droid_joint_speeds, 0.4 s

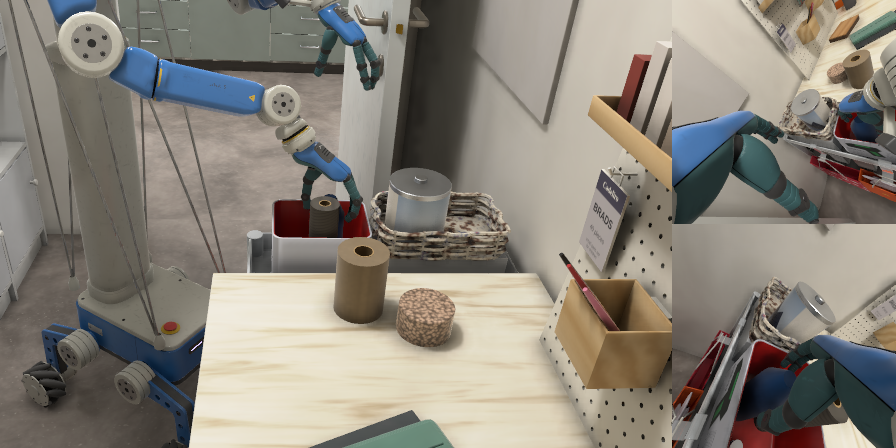R joints 20 10 -49 69 -5 -46 48, 520 -3 801, -1 0 -100, 98 22 -1, 72, tips 15 3 124, 21 90 125, 4 90 125. L joints -4 20 -23 127 0 -82 29, 443 159 1003, 0 0 -100, -100 0 0, 96, tips 15 12 123, 21 -106 124, 4 -106 125. Torso joints 821. Base. Camera 1050 -935 1420, -41 75 -52, 86 51 6

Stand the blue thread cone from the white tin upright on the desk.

[0.04, -0.04, -0.05, -0.20, -0.04, 0.14, 0.09, 0.39, 0.000, 0.014, 0.000, 0.000, -0.008, 0.000, 0.000, -0.005, 0.000, 0.00, 0.00, 0.00, 0.00, 0.00, 0.00, 0.00, 0.00, 0.000, 0.000, 0.000, 0.000, 0.000, 0.000, 0.000, 0.000, 0.000, 0.000, 0.000, 0.000, 0.000]
